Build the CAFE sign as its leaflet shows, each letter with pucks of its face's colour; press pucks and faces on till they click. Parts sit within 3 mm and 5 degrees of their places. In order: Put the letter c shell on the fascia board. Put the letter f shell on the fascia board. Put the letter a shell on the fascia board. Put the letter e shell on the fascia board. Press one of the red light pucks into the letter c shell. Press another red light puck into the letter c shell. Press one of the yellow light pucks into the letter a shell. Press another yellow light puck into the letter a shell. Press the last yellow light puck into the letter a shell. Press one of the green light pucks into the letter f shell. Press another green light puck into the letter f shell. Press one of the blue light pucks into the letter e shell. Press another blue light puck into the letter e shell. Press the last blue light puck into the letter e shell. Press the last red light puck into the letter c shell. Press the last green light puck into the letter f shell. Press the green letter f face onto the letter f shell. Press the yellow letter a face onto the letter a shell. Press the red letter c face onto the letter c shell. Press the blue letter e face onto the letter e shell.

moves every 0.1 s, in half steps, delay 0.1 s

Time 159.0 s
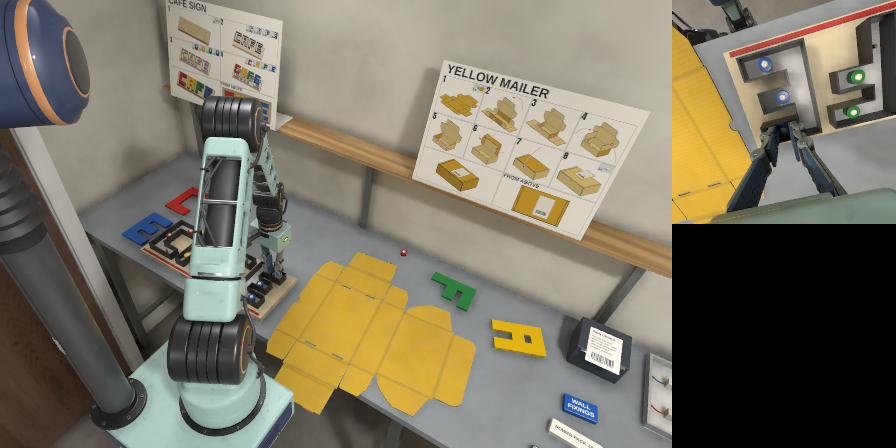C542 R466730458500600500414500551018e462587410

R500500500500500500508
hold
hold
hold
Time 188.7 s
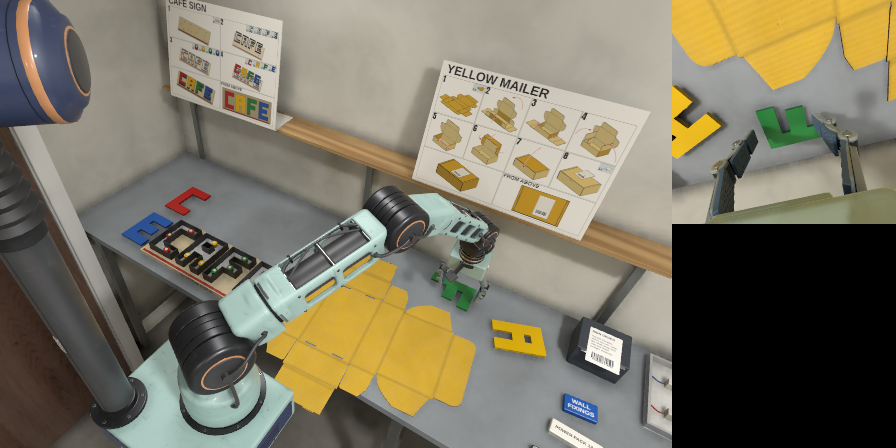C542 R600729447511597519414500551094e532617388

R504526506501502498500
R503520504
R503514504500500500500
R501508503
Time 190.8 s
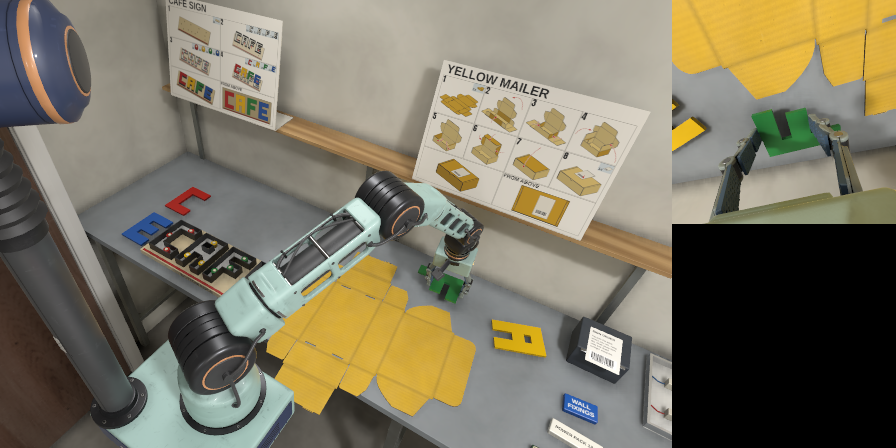C542 R588727450510597521410500543081e527607388

R380490512499468502500
R378490511499466502500
R379492513499466502500
R379492513499464502500
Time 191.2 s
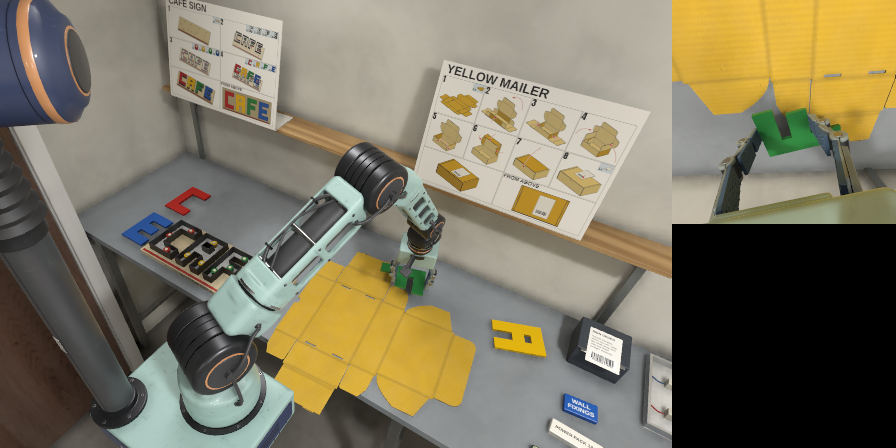C542 R562725452506597522402501522081e519595388

R382490512499462502500
R384490513499460502500
R381490514499458502500
R381492514499460502500
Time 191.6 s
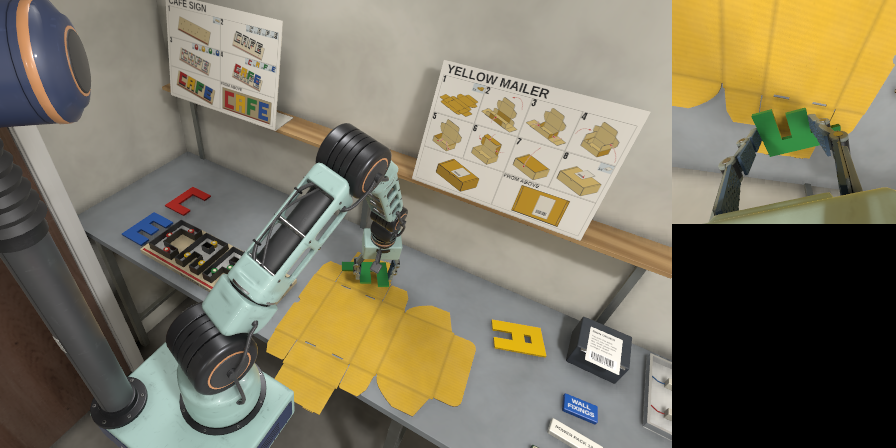C542 R536723455499597523400501493081e511588389

R379490513501460503500
R382490512501460503500
R383490515499460502500
R380492516499460502500
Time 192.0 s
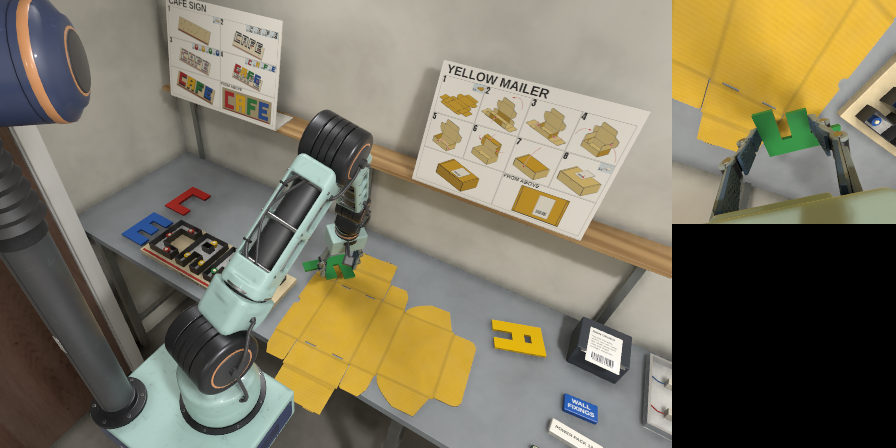C542 R510721458492597521407501464081e504584391

R381492514500462500500
R381490514500462500500
R381490514499464502500
R381492514501466503500
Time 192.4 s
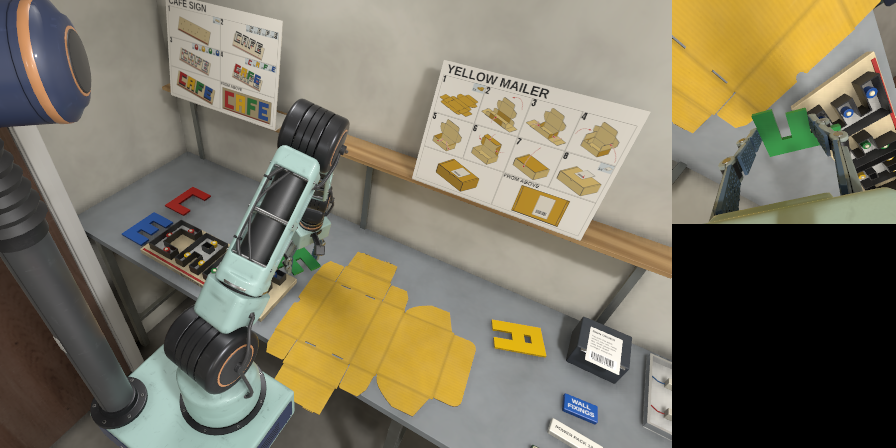C542 R484720461487598518422501438081e495582395

R382492512501470503500
R379490513500472500500
R386492514500474500500
R397498513500480500500
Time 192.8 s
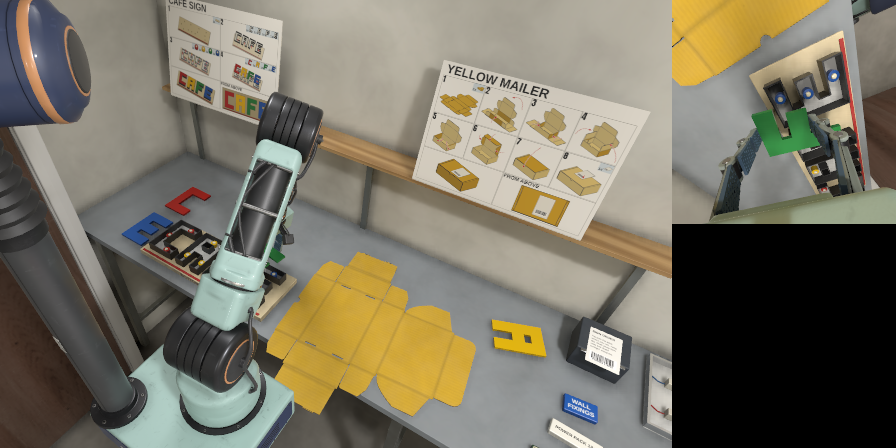C542 R458718464483597514438500421081e485582401

R417504510501484503500
R450514506
R479520503502496501500
R495516502
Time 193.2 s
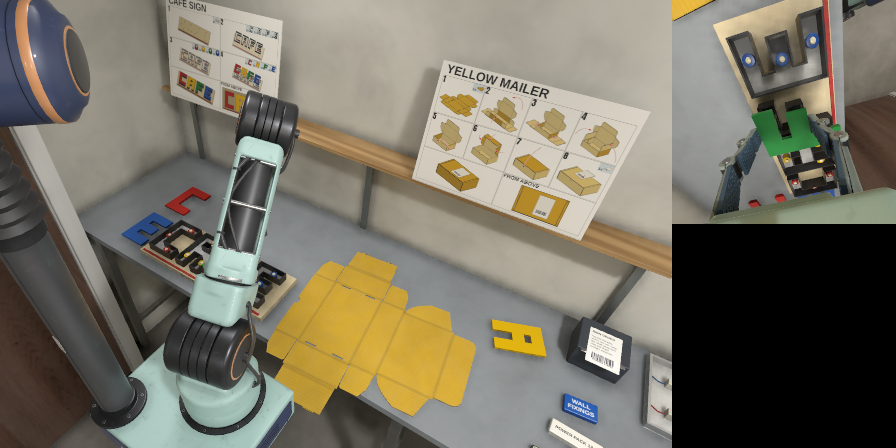C542 R440719466481597511448500414081e476584406

hold
hold
hold
R501506498
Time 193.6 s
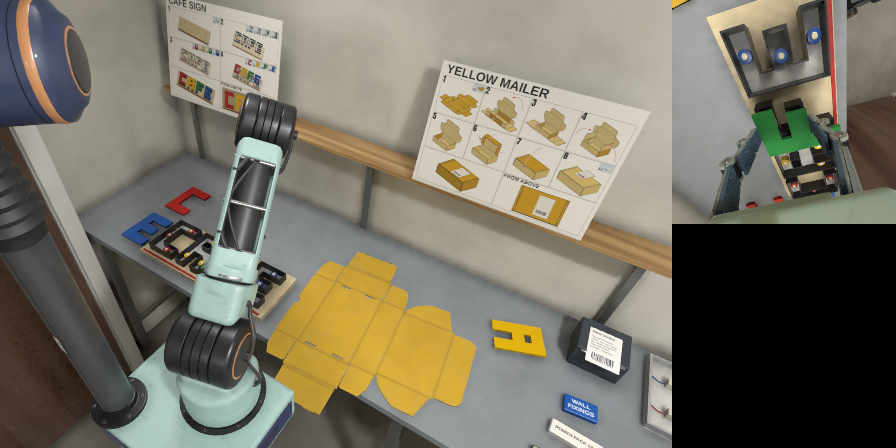C542 R439721466481597512449500414081e476585407

R501512498
R500512500
R502510501501500498500
R502510501
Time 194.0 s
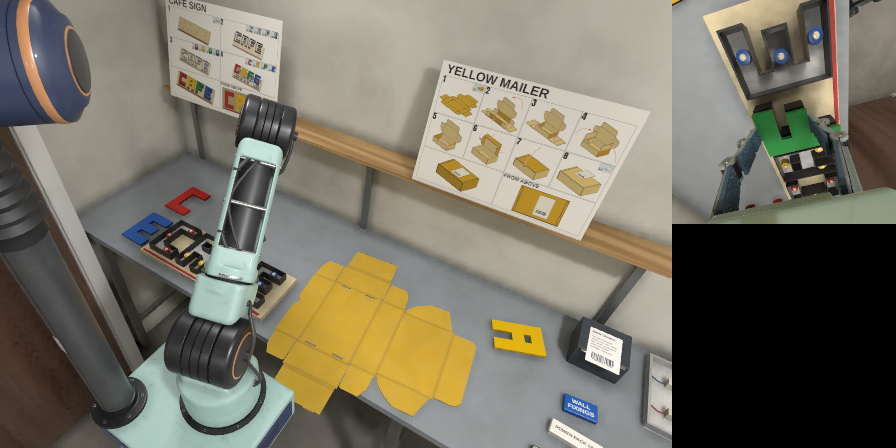C542 R439723466481597512449500414081e476587408

R498510499
R500510500
R500512500
R500516500
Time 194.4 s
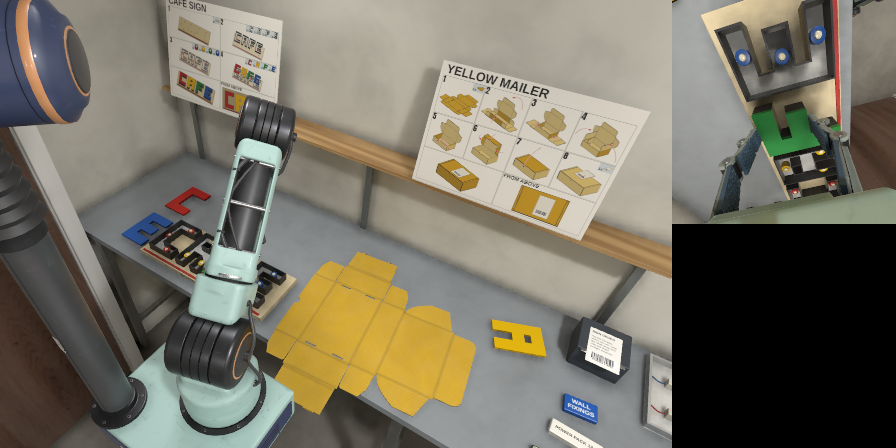C542 R439725466481597512449501414081e475588409

R500520500
hold
hold
R500510500
